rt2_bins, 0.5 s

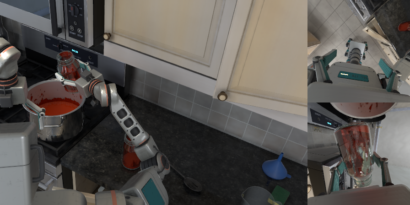R 725 -145 1345, 83 56 -8, -56 79 -25, 95. L 342 12 1368, 0 0 -100, 0 -100 0, 144. Camera -500 -203 2115, 77 -20 -60, -18 -98 10

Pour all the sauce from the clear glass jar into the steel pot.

0 165 98 80 128 128 128 122 128 128 128 128 128 128 0
